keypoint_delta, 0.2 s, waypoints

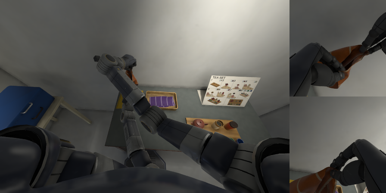R -95 414 502, 15 94 31, 40 -34 85, 0, tips 16 36 125, 24 50 126, 8 51 126, -10 43 56, -22 41 51. L -87 495 442, 51 0 86, 86 0 -51, 0, tips 15 -40 125, 23 -49 125, 6 -49 126, -10 -43 56, -22 -42 51. Base. Head 3 56. Camera 871, 0 83 56, 100 0 0

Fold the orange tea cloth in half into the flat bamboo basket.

R500500500488510476512490526t499482500i501524501m499520500r500496507l501498507 L500500500504500497496500502t502476490i497512495m499512493r500500500l501501500
